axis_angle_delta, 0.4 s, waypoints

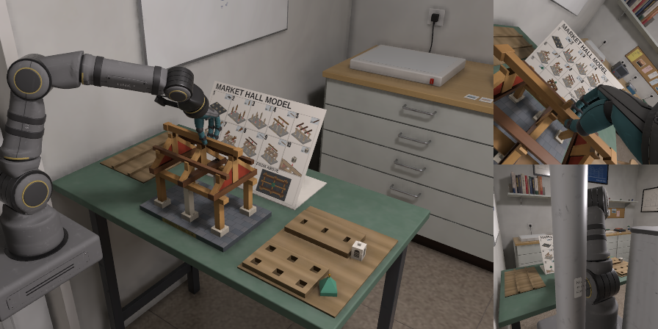R 461 -217 242, 1 4 -100, 100 1 1, 7, tips 12 29 104, 17 49 105, 4 49 105. Base. Camera -396 -1023 803, 69 54 -48, 62 -79 0

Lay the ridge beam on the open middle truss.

position: 0.0 0.0 -0.9; rotation: -0.47 -0.88 0.02 0.3; gripper: 0.0; thumb: 0.0 1.4 -0.5; index: 0.0 -0.9 -0.4; middle: 0.0 -0.5 -0.2
base: 0.0 0.0 0.0
